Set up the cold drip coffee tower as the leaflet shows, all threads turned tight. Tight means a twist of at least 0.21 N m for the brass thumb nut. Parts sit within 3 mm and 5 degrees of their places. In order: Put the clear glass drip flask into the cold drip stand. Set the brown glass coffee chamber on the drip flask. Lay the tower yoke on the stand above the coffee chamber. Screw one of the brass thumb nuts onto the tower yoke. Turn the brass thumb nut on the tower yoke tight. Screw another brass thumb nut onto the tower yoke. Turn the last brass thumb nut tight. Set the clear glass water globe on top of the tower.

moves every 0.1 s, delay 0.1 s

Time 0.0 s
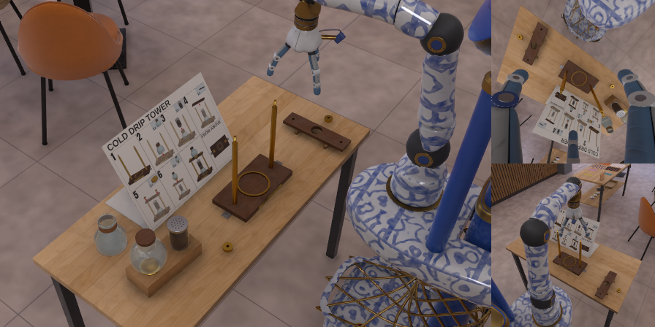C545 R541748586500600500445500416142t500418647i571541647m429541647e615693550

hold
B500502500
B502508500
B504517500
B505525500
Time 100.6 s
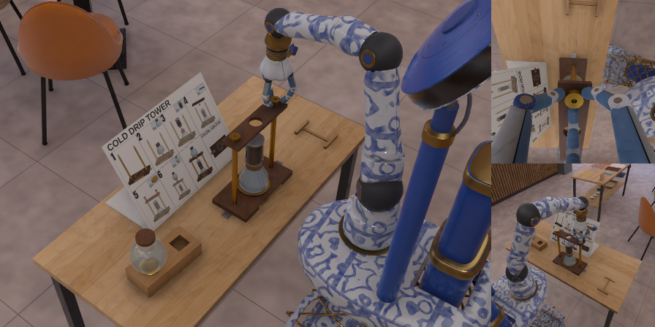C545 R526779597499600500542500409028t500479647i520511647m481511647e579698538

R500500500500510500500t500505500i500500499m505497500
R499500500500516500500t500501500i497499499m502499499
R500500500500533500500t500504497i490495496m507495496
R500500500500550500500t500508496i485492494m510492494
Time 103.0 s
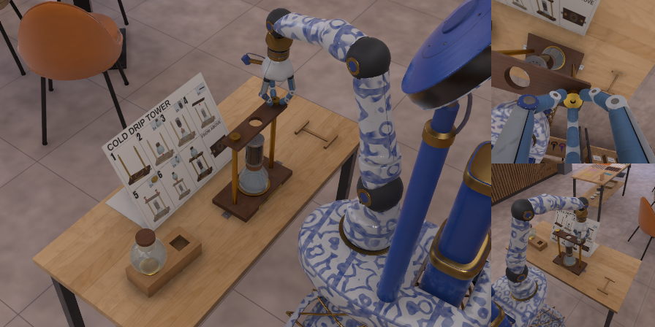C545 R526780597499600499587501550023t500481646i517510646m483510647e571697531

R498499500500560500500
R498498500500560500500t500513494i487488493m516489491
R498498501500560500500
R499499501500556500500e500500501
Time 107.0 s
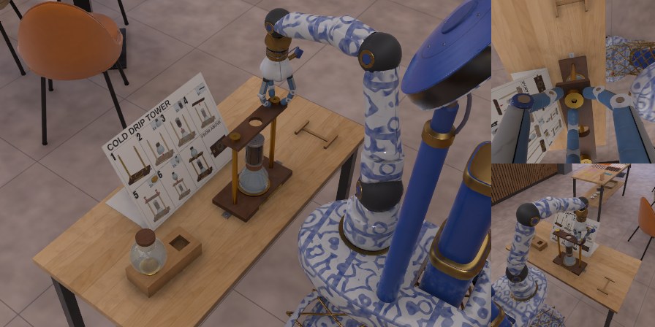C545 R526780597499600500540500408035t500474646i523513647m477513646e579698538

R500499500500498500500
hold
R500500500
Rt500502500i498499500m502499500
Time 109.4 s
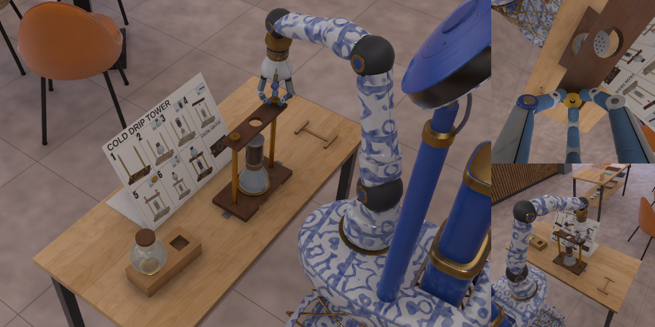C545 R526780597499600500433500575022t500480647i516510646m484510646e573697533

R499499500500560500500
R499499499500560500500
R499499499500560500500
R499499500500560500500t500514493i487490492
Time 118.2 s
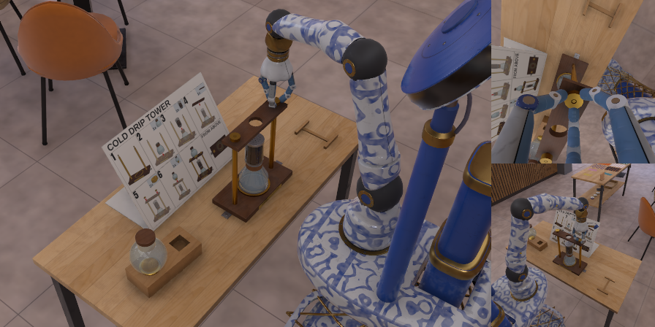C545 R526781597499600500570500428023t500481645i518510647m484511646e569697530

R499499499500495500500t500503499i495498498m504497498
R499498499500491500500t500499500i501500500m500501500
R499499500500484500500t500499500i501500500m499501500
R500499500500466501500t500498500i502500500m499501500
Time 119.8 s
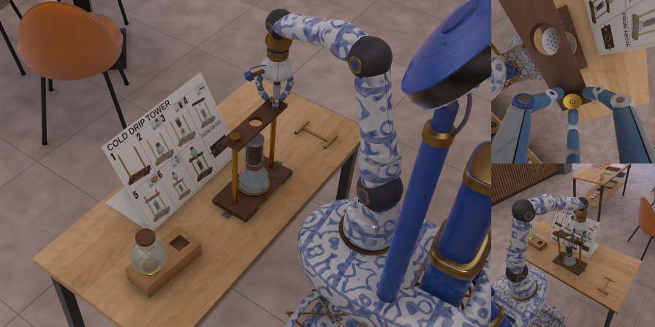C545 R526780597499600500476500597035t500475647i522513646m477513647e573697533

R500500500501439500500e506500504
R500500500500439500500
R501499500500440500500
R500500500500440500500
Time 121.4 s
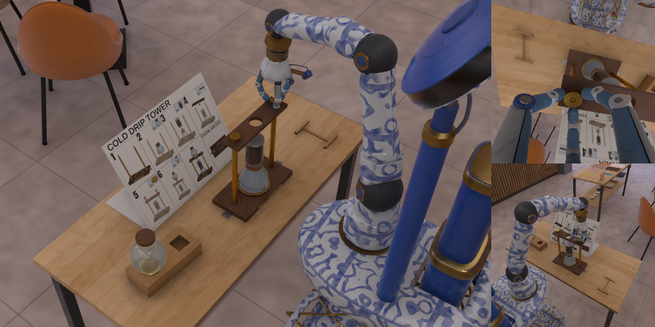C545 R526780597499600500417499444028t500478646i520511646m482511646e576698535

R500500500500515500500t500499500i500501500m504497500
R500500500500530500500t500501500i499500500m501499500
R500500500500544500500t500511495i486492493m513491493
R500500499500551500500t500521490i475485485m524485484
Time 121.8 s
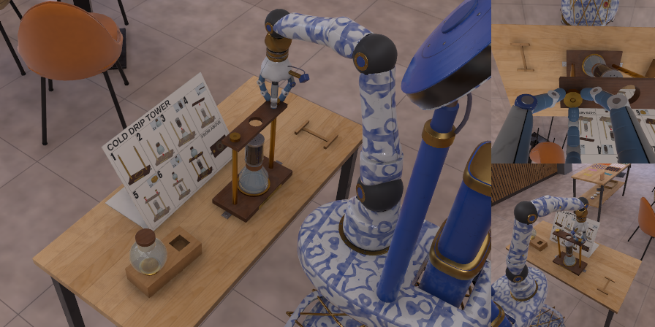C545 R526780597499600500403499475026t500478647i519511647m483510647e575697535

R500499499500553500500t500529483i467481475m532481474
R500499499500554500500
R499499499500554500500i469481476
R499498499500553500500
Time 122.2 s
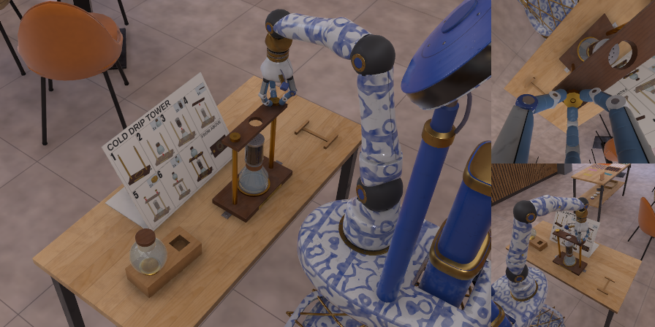C545 R526781597499600500414500551021t500481646i516511646m484507646e574697533

R499498499500553500500
R498498499500553500500
R498498499500553501500
R498498500500553501500i471479476m533485475
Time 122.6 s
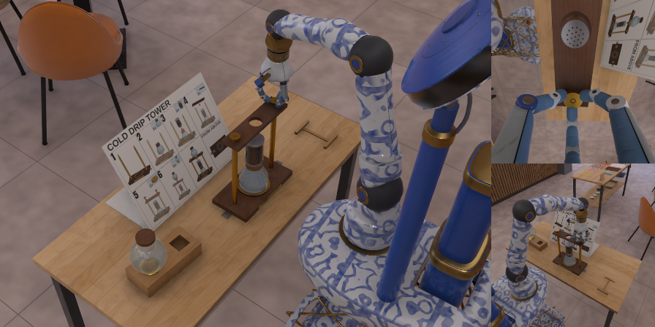C545 R526781597500600500475500597021t500481646i515511646m484507646e573697532

R498498500500553500500
R498498500500554500500
R497498500500552500500
R497498500500545500500
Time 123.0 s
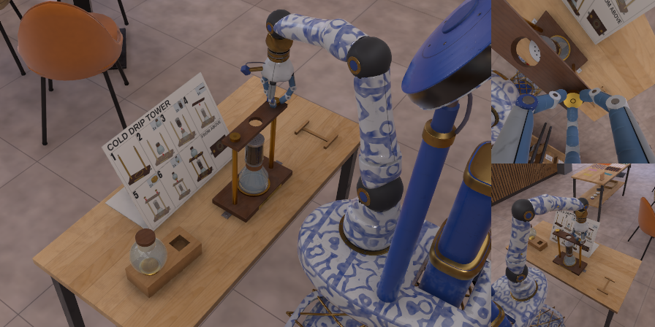C545 R527781597499600500552501586021t500481646i516510646m484508646e571697531

R497498501500536500500
R497498501500528500500
R498498501500521501500
R498498501501511501500
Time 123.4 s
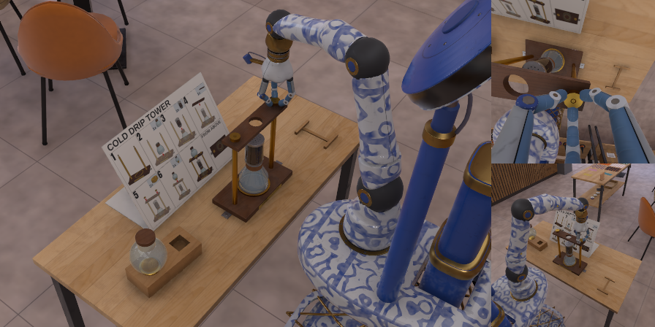C545 R526781597500600499585501553021t500481645i516510646m484509646e571697531

hold
R498498502500500500500
R498498502500500500500
hold
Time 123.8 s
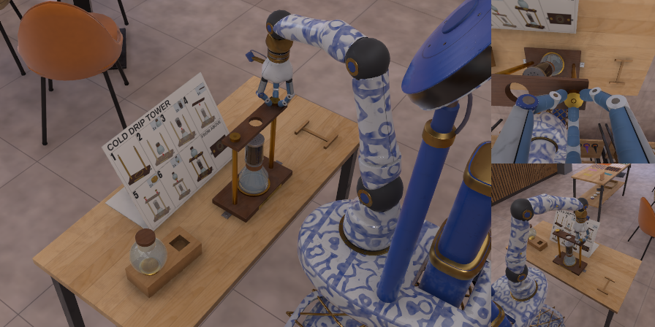C545 R526781597500600499590501545021t500481645i517510646m485509646e571697531

hold
R498498502500509501500
R498498502500518501500
R498498502500522500500
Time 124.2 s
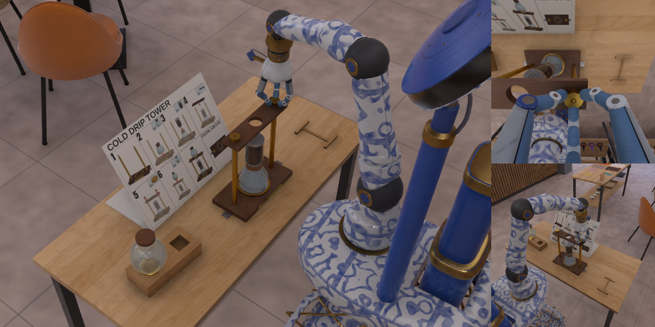C545 R526781597499600499595501532021t500481645i517510646m485510646e570697531

R498498502500522500500
R498498502500522500500
R498498502501521500500t500525485i468480476m530480476
R498498503501513500500
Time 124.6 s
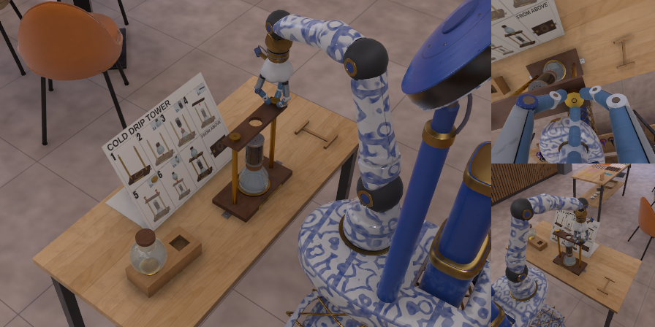C545 R526781596500600500600500501022t500481645i520508646m488512645e570697530

R499498503500505501500i466483476m528477476
Ri465484475m527477476
hold
R499498502500502500500m527475475
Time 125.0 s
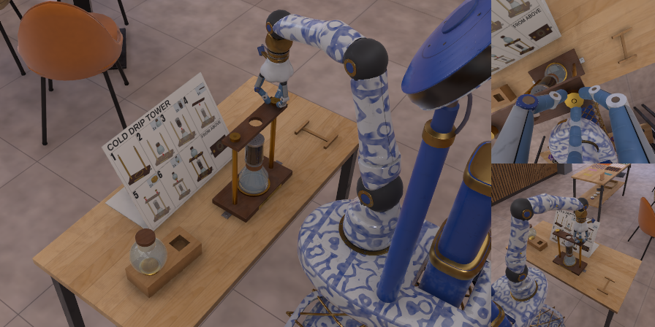C545 R526781597499600499600501496022t500481645i519507646m487513646e570697530

R499498502500511500500
R499498502500520500500i465485476e502500501
R499498501500525500500i466487477m527474475
R499498501500527500500i465489477m526472475
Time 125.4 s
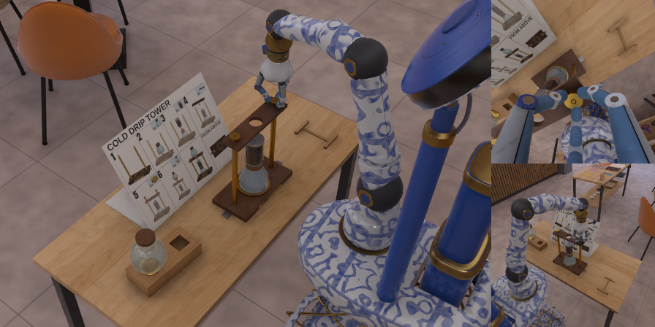C545 R526781597499600499596501471021t500482645i519504645m488515645e570697531

R499498500500527500500i464492477m525470475
R499497500500525500500t501524486i463494477m524468474
R499497500500516500500t501524486m522467474
Rt501524486i462496477m522466474
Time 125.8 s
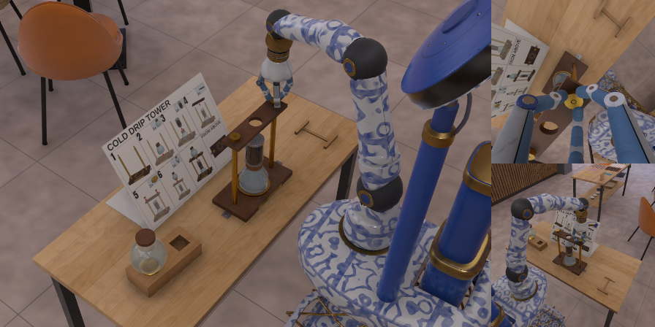C545 R526781597499600499581500442021t500482645i519503645m489516645e569697530

hold
Rt501524486i462498477m521464474
R499498500501502500500
R499498500501512500500t501524486i461499477m521463473
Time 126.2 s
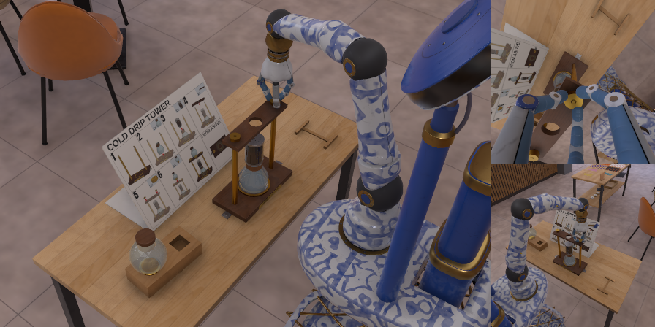C545 R526781597499600500581501441021t500482645i519503645m489516645e569697530

R499497500500521500500t501524486i461500477m520462473
R499497500500517500500t501525486i461501477
R499498500500507500500t502525486i460502477m520461473
Rt502525486i460503477m519460472
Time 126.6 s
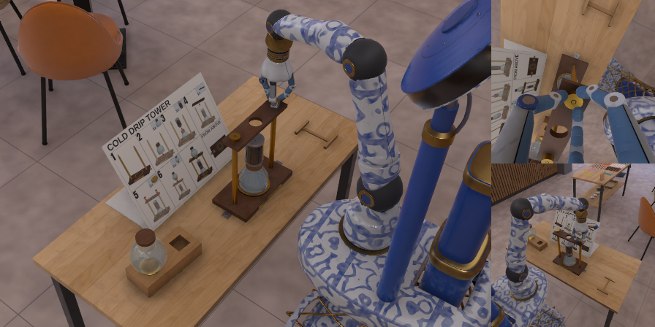C545 R526781597499600500568501426021t500482645i519503645m489516645e569697530

Rt502525486i460504477
Rt501519490i467502483m522468476
R499497499t500507497i488499496m507488495
R499496499t500499500i501500500m499500500
Rt500499500i501501500m498500500
Rt500498500m497500500
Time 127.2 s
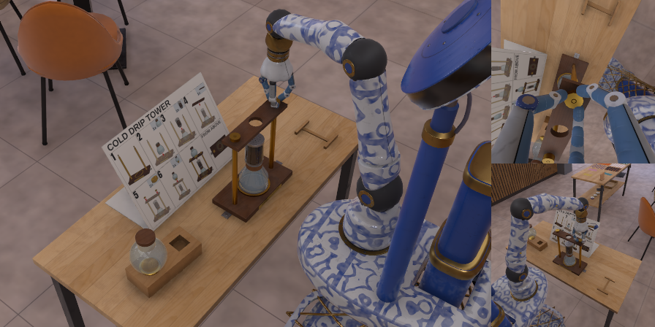C545 R526780597499600500567501426026t500480645i522503646m488518646e569697530

Rt500498499i500502499
Rt500494500i503505500m493502500
R500500500t500488501i509510500m486502501
Rt500484501i513516500m482503500
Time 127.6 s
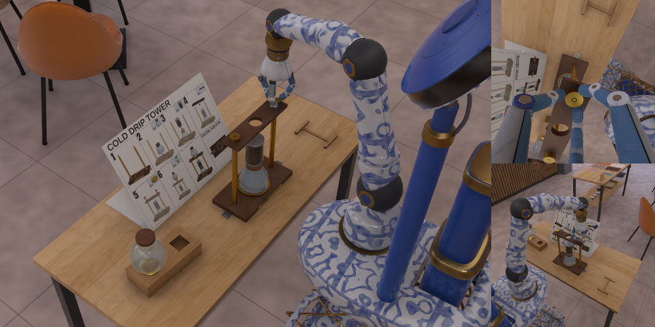C545 R526780597499600500567501426035t500474645i525507646m482518646e569697530

Rt500488501i509512501m486501501
Ri504507500
hold
R499493499500498500500t500494500i504503500m494502500
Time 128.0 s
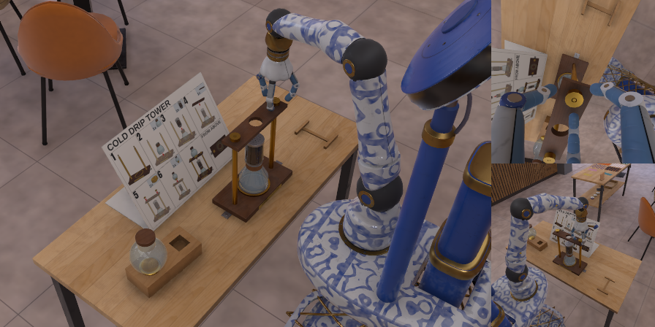C545 R526780597499600500567501426058t500463646i533519646m469519647e569697530

R498484498500496500500t500490501i508505501m491504500
R493480491500492500500
R485482481500489500500t500495500
R476486471500487500500
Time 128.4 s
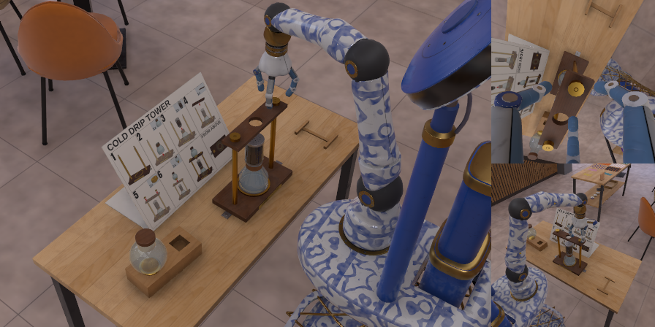C545 R522773593499600500575501433076t500454647i540523647m461523647e570696527

R470490464500487500500
R466494460500487500500
R464497458500487500500
R464499458499487500500
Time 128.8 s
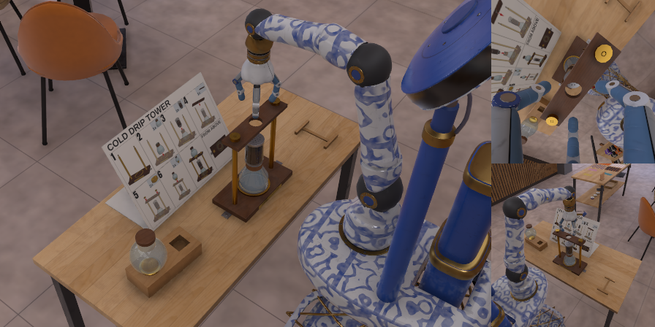C545 R508770576499600501586501449077t500453647i541524647m460523647e570695522

R464499458499487500500
R464500458500487500500
R464501458500487500500
R464503458500486501500
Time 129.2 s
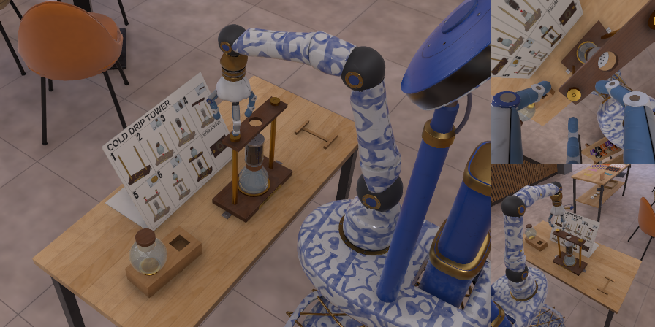C545 R493770558500600500594500467077t500453647i541524647m460523647e565696520

R465506459500487501500
R466512460499487500500
R467518460499487500500
R467521461500487501500
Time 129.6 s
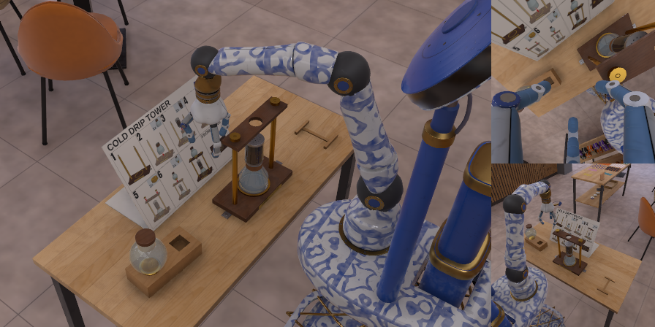C545 R478775540500600500599500486077t500453647i541524647m460523647e556699519

R468521460500487501500
R467521461500487501500
R467521461500487501500
R467521461500487501500
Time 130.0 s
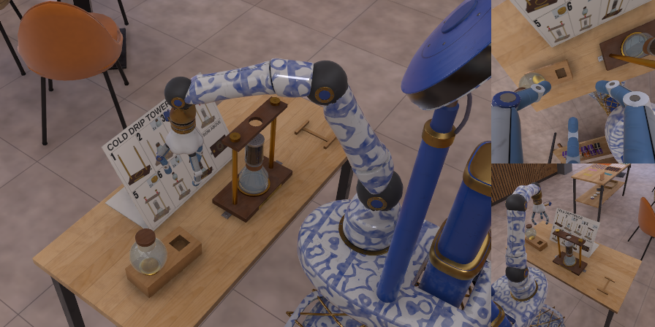C545 R463784523500600500600500506077t500453647i541524647m460523647e544705517

R467521461500486501500
R468521461500486501500
R469520463500487501500
R472517466500487501500
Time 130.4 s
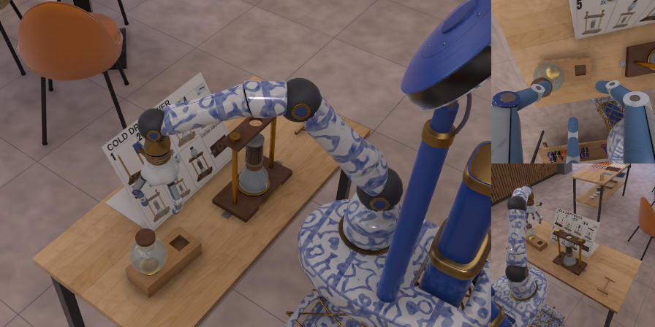C545 R450793507500600500597500526077t500453647i541524647m460523647e530715512

R476515472500487501500
R482512478500487501500
R487508484499487501500
R492504491500491501500
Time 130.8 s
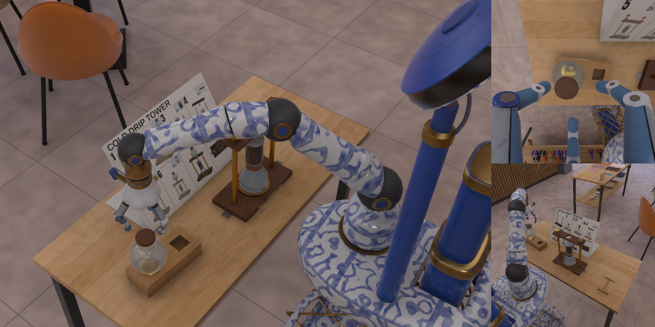C545 R441799496499600500590501544077t500453647i541524647m460523647e522723508

R497502497500496500500
hold
hold
R501512499t500501500i499499500m501499500
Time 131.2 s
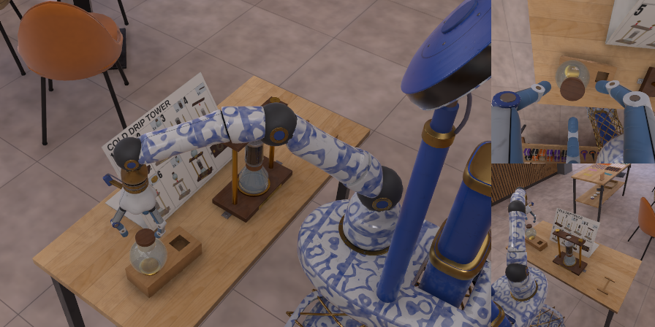C545 R441799496499600500588501547077t500453647i541524647m460523647e521724508

R501525498499500500500t500505500i496497500m504497500
R500529499
R500527500t500505500i495497500m505498500
R501520500t500505500i495498500m505498500
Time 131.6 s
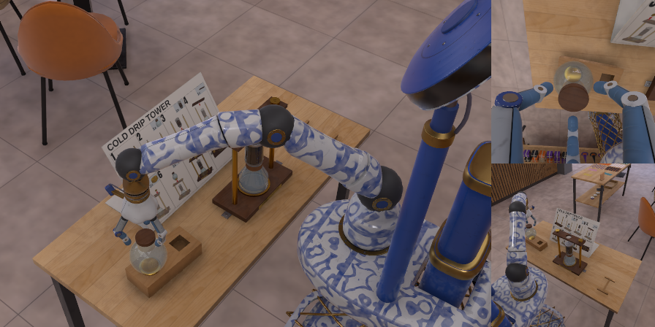C545 R441810495500600499588501547068t500458647i537521647m463521647e519727508

R501513500t500505500i495498500m505498500
R500506500t500505500i495497500m505497500
Rt500505500i495497500m505497500
Rt500505500i495497500m505497500
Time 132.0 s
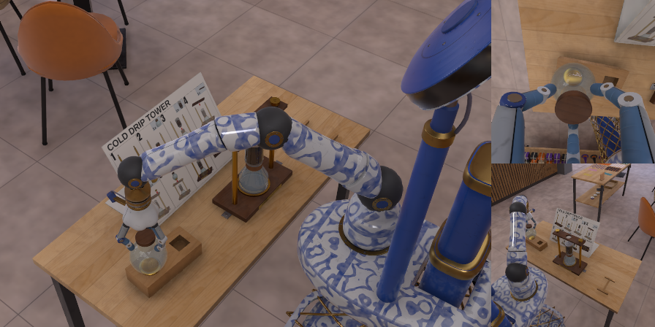C545 R441814495500600499588501547056t500464647i532518647m469518647e519728508

Rt500505500i494497500m505497500
Rt500505500i494497500m505497500
Rt500505500i494497500m505497500
Rt500505500i494497500m502499500
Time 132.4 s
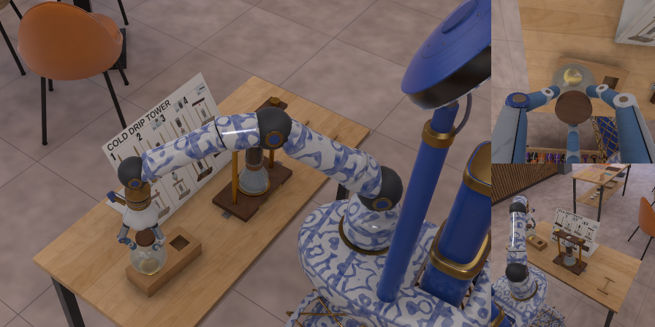C545 R441814495499600499588501547044t500470647i526515647m474515647e519728508

Rt500505500i499499499m500500499
Rt500502499i495497498m505497498
Rt500513495i482489491m519489492
Rt500520490i472484484m529483485
Rt500524489i468482481m532482482
Rt500527486i465481477m535480478
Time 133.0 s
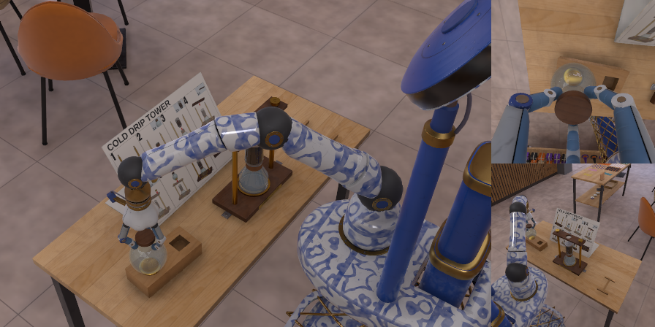C545 R441814495499600499588501547039t500473646i524513646m475514646e519728508

R500493500t500527486i464481477m535480477
R500484500
R501474500
R501468501m535479477
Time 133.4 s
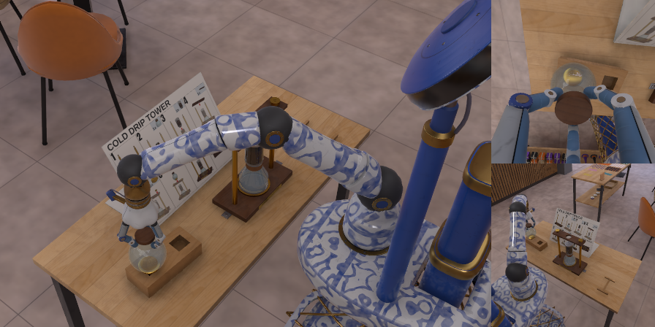C545 R441810495499600499588501547038t500474646i524514646m475515646e520726508

R506466508
R513468519500501500500
R519467528
R522466532500501500500
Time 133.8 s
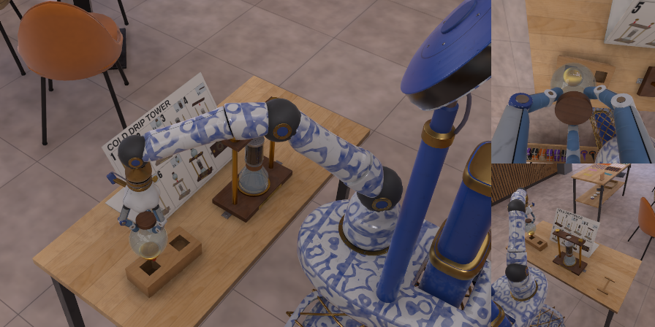C545 R444796500499600499589502546038t500474646i524514646m475514646e527718511

R524465534500501499500
R524465535500501499500
R524465535500501499500
R524466534500501499500
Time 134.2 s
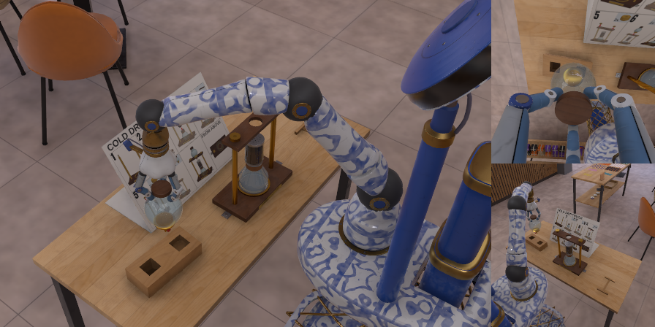C545 R454782515499600499589502545038t500474646i523514646m475514646e538709516

R524466534500501499500e522487512
R523466534500501500500
R523465535500502500500
R524466534
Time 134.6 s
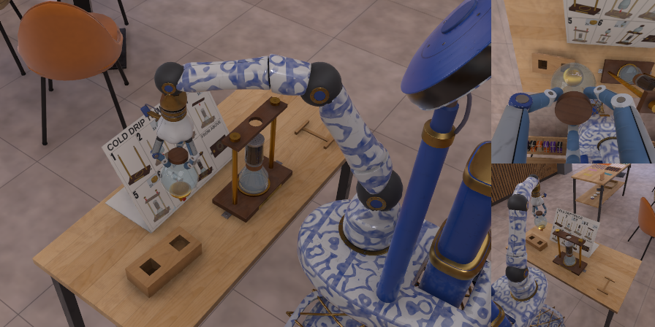C545 R464767529498600499590502544038t500474646i523514646m475514646e548703520

R524466535500501499500
R525467535500501499500
R525467535
R526468535500501499500
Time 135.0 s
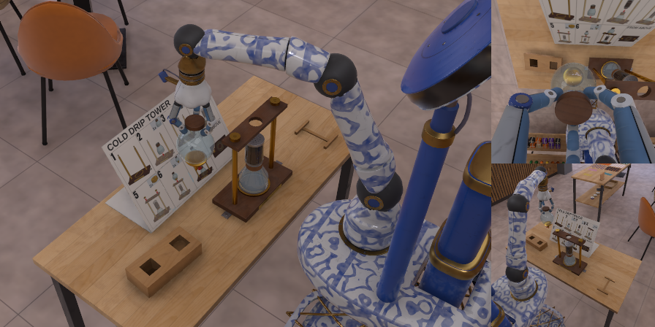C545 R475753544499600499591502542038t500474646i523514646m475514646e555700522

R528470535
R529473535500501499500
R533479534
R536487533500501500500
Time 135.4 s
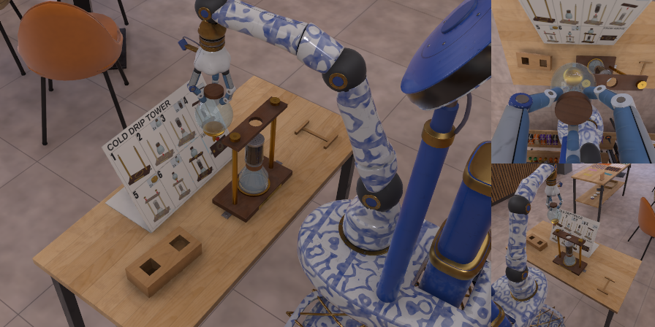C545 R487741559499600499591502541038t500474646i523514646m475514646e560699525

R539496530501502500500
R539504527
R536508522500501499500
R530508518i464482478m536480477
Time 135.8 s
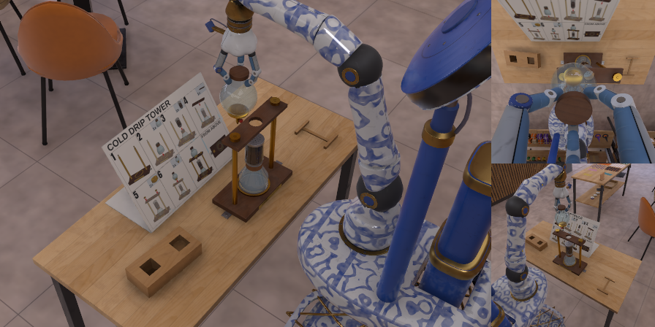C545 R504741572499600499592502540038t500474646i523514646m475514646e569696524

R522506514500501500500
R515504510
R510502505500501499500
R505501503
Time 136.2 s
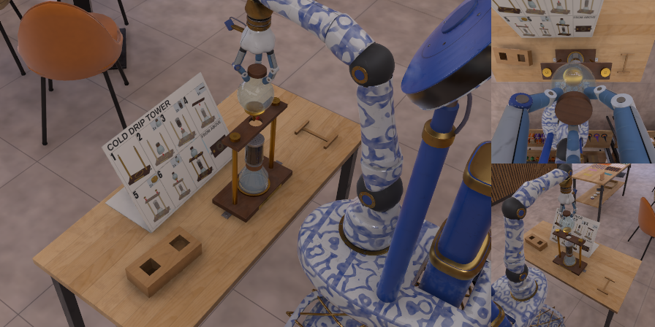C545 R512743577499600499592502539038t500474645i523514646m475515646e572695522

hold
hold
hold
R498502500501500500500
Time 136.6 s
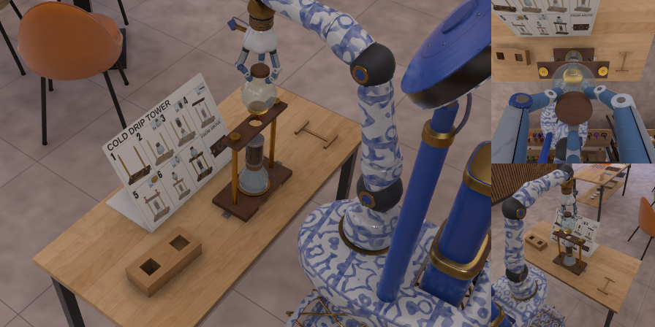C545 R513744578499600499592501538038t500474645i523514646m475515646e572695523

R496507501
R497513501
R498517500
R500516500501500500500
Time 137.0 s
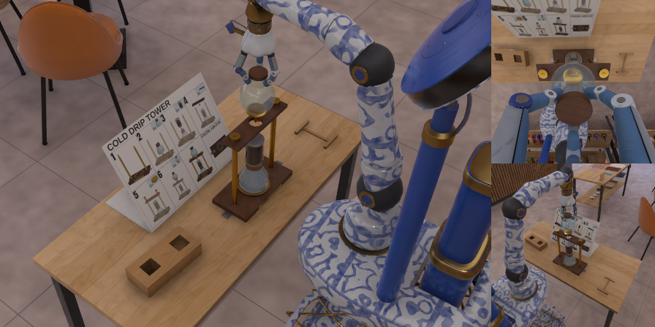C545 R512748578500600500592501538038t500474645i523514646m475515646e572695523

R500514500
R500511500
R500508500
R500506500
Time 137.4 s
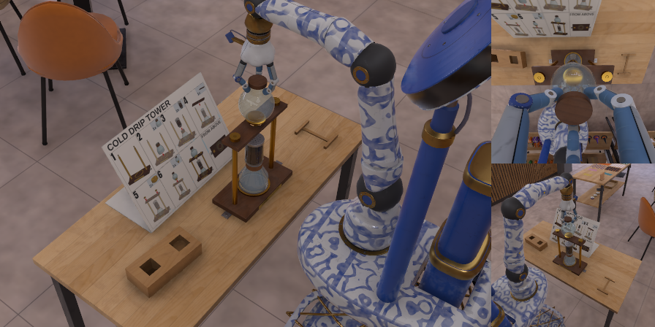C545 R512754578500600500592500538038t500474645i523514646m475515646e572695522

R500505500
R500503500
hold
hold
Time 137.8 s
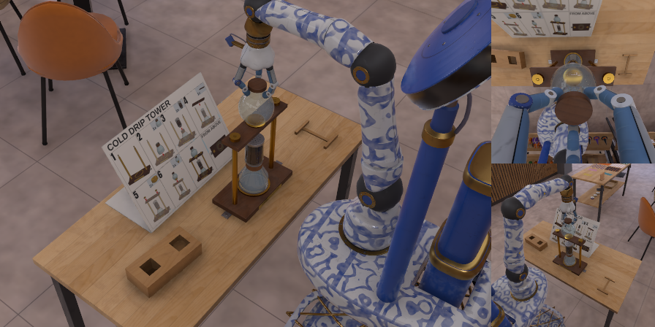C545 R512756578500600500592500538038t500474645i524514646m475515646e572695522

Rt500514495i480490491m520489491
Rt500501500i499500500m501500500
R500499500t500499500i501500500m499500500
Rt500499500i501501500m499501500
Rt500498500i501501500m499501500
Rt500498500i501501500m499501500
Rt500491500i508505500m493504500
Rt500484500i512507500m489506500
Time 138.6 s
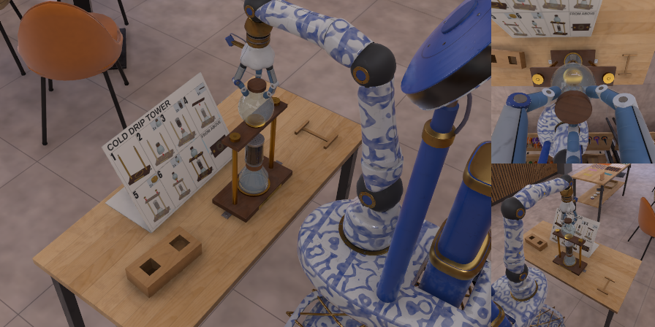C545 R512756578500600500592500538048t500469646i527516647m472517647e572695522

R500496500t500481500i516509499m485508499
R501486500t500487500
R502477499i507504500m493504500
R503473497
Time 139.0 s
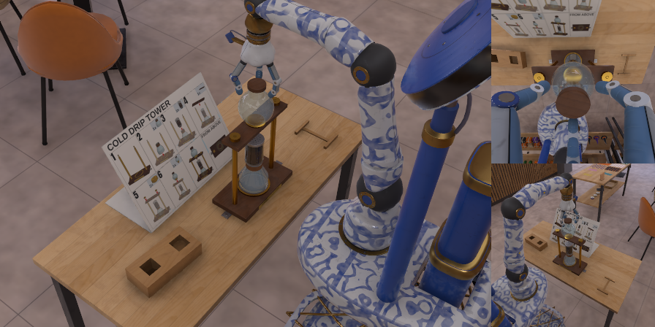C545 R512750578499600501592500538081t500451646i542525646m458524646e573695522

R509475492
R522481483
R531487477
R531492477
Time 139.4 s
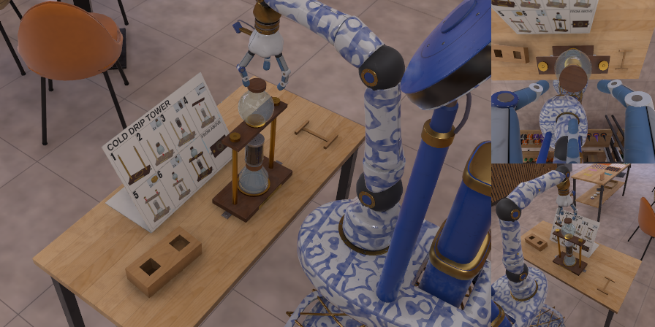C545 R520742571499600501592500538083t500450646i543525647m457525647e580693515

R525496482
R518498487
R512498491
R506499496
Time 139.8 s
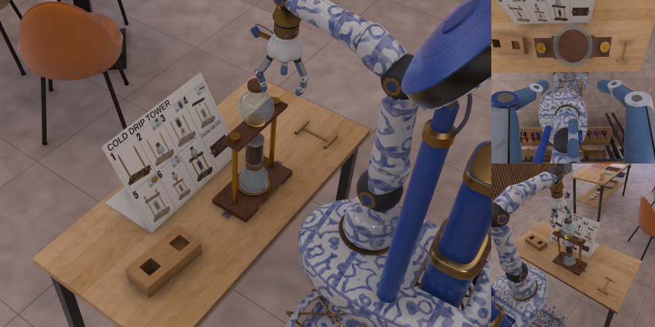C545 R528741565499600501592500538083t500450646i543525647m457525647e587692508

hold
hold
hold
hold
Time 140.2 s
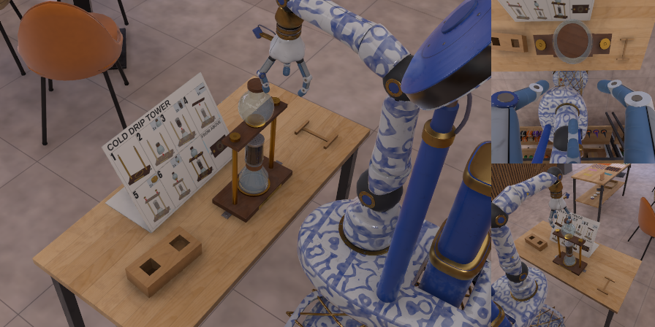C545 R529741565500600501592500538083t500450646i543525647m457525647e587692508

hold
hold
hold
hold
